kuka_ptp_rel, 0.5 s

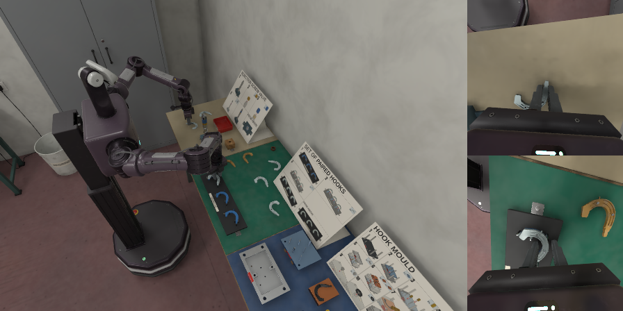R joints 102 31 -124 100 -62 5 -131, 474 -152 32, 1 -1 -100, 95 31 0, 26. L joints 99 62 -123 96 -65 2 113, 460 364 13, 0 0 -100, 18 98 0, 11. Torso joints 703. Base. Camera 205 -1024 1207, 26 62 -74, 92 -39 0

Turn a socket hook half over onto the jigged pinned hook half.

R: PTP_REL {A1 4.97, A2 7.27, A3 4.89, A4 0.42, A5 -0.90, A6 12.89, A7 -7.06}
L: PTP_REL {A1 8.03, A2 12.31, A3 7.27, A4 9.93, A5 -5.13, A6 7.88, A7 -4.95}
L: GRIP(0.0)
